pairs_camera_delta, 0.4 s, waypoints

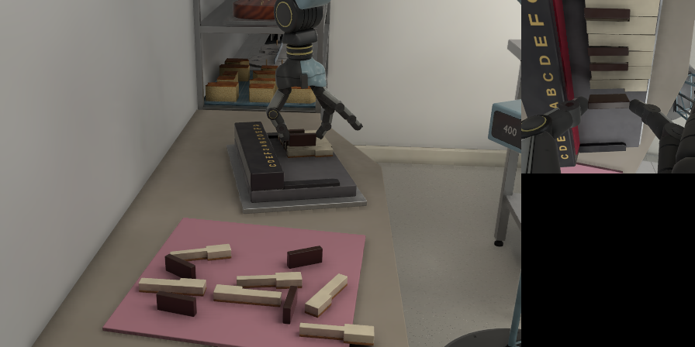R 98 -101 1529, 5 92 40, 99 -9 6, 61, tips 0 -42 175, 30 125 157, 0 42 179, -30 126 156. Base. Camera 610, 0 -92 -39

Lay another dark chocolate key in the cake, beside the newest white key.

position x=-1 y=+5 z=+0 grip=-15 thumb thumb_x=+0 thumb_y=+4 thumb_z=+0 index index_x=+0 index_y=+2 index_z=-2 middle middle_x=+0 middle_y=-5 middle_z=-1 ring ring_x=+0 ring_y=+0 ring_z=+0 | base forward=+0 left=+0 turn_left=+0.0
